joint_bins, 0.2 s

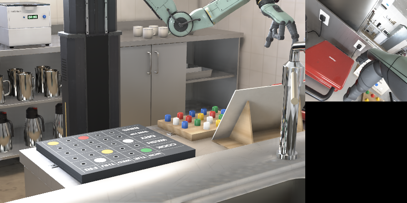R joints -57 35 88 -31 -99 45, 513 498 249, 0 0 -100, 100 0 0, 115, tips 19 -13 147, 30 125 149, 8 126 150, -13 49 81. Torso joints 784. Camera 1855 -1032 511, -80 55 -24, 57 82 1

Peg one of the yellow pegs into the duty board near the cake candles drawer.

129 127 130 128 127 128 255 128 129 128 128 125 128 128 126 128 128 128 128 128
